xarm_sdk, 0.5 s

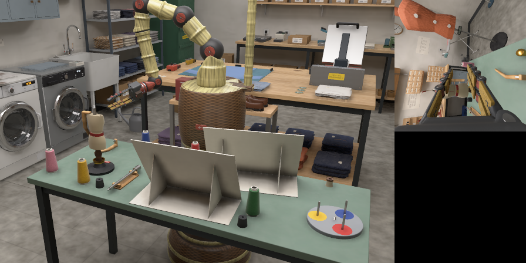R 290 -468 256, 80 -53 -28, -37 -6 -93, 40. Base. Camera 1934 559 805, -89 -30 -35, -32 95 1
arm.set_servo_cartesian([290.3, -468.0, 256.2, -107.0, -14.1, -119.2])
arm.set_gripper_position(257)
base.move(0.0, 0.0, 0.0)

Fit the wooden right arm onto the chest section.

arm.set_servo_cartesian([272.2, -464.4, 219.9, -111.9, -32.3, -106.2])
base.move(0.1, 0.1, 0.0)
